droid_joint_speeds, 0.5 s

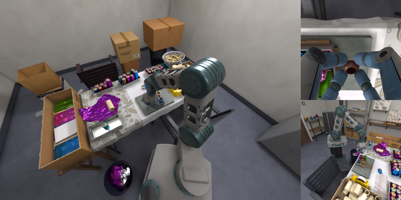R joints -14 -43 12 125 2 36 -37, 412 324 118, 8 8 -99, -6 100 8, 24, tips 0 -21 157, 21 0 157, 0 23 157, -22 0 157. Torso joints 543. Base. Head 19 54. Camera 9 186 766, 56 19 -81, 32 -95 0

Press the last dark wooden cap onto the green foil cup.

[0.00, 0.37, 0.34, -0.87, -0.05, 0.72, -0.33, 0.94, 0.000, 0.000, 0.000, 0.000, 0.000, 0.000, 0.000, 0.000, 0.000, 0.000, 0.000, 0.000, 0.000, 0.000, 0.000, 0.000, 0.00, 0.00]
